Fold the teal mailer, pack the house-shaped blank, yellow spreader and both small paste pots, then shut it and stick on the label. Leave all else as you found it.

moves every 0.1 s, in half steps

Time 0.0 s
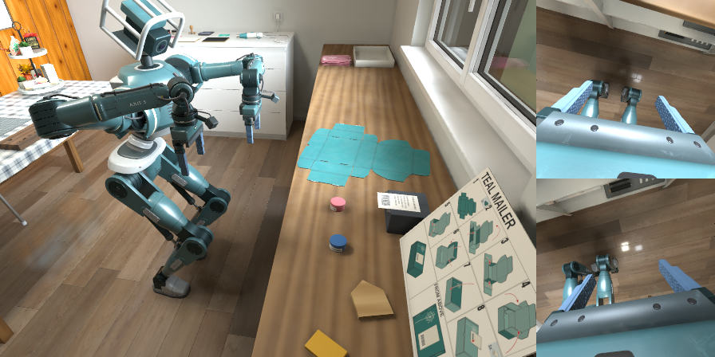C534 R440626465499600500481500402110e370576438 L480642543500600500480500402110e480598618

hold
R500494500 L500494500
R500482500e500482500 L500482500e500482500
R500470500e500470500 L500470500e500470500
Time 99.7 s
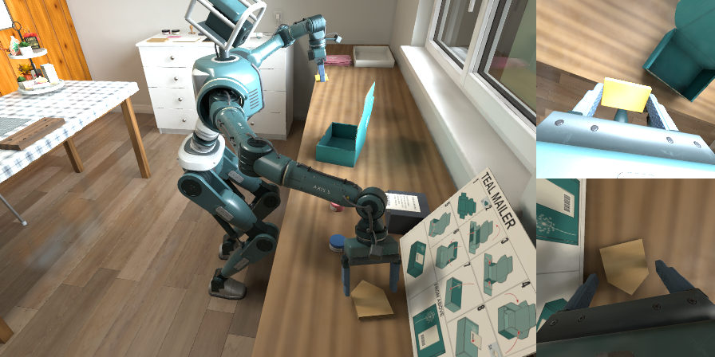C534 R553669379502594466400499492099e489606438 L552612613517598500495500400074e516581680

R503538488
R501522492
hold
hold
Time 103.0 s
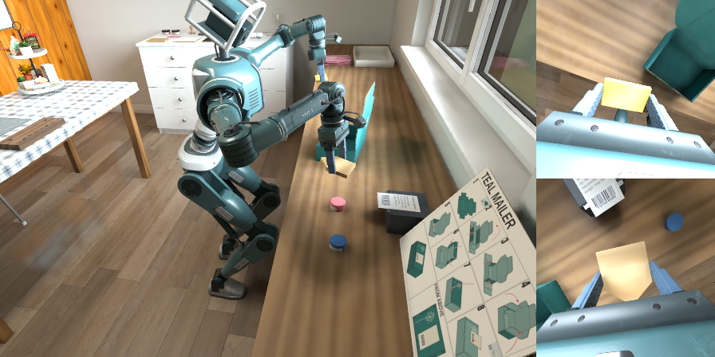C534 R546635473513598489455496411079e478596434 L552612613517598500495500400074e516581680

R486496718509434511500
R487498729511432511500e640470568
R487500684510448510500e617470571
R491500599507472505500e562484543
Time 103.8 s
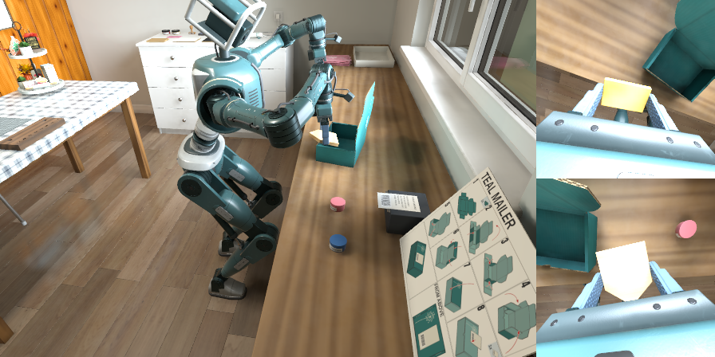C534 R543634514509600500496500400079e505591448 L552612613517598500495500400074e516581679

hold
hold
B499503496
B498509488
B496516480
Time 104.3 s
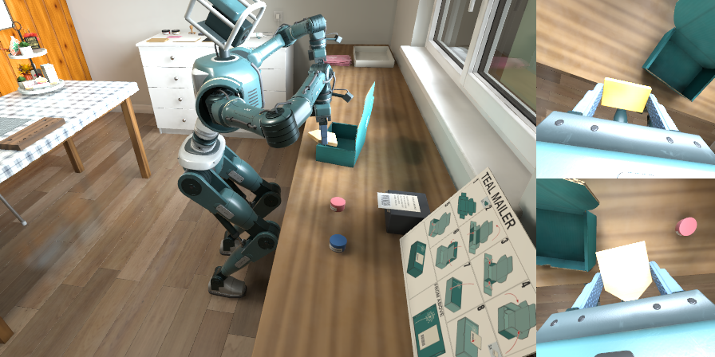C534 R541634514509600500494500400079e504591448 L553612613517598499493500400074e517581680

B495523473
B494528466
B494532460
B493535457
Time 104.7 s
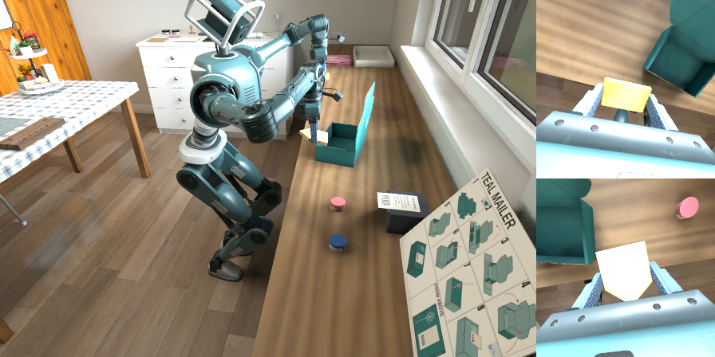C534 R533634517509600499483500401079e491591455 L555612614517598498483500401074e526581684

B493537456
B493536456
B494534458
B494532460
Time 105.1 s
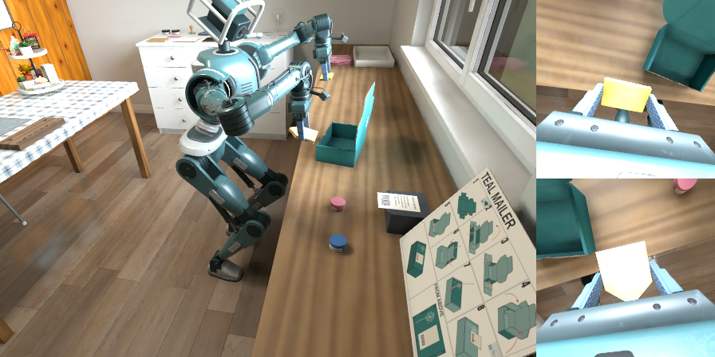C534 R525634522509600498471500404079e474591466 L558612616517598495471500404074e538581689

B494528466
B495523472
B496517479
B498510487
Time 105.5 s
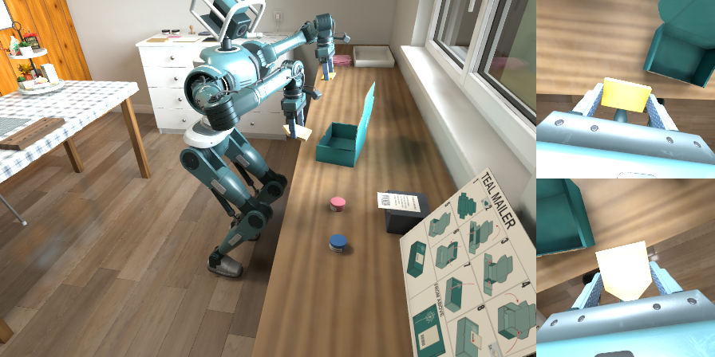C534 R520634526508600497464500407079e464591474 L560612616516598494464500407074e547581691

hold
hold
R543500538498502494500 B500500500
R585502578496502488500
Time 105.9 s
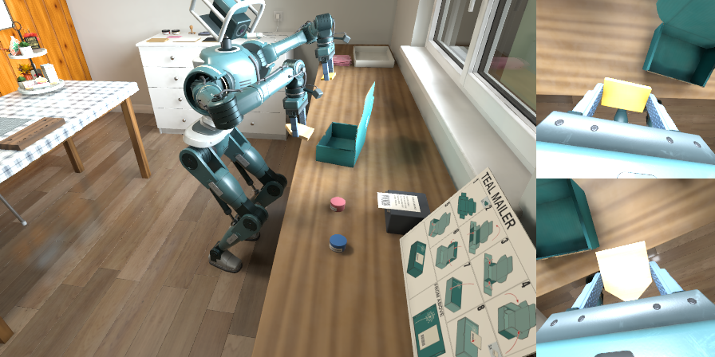C534 R525634531511599496463500407079e466590476 L560612616516598494463501407074e548581691

R605504598493502488500
R601506593494502487500
R599510590496502485500e598490576
R596518590496504485500e588490583
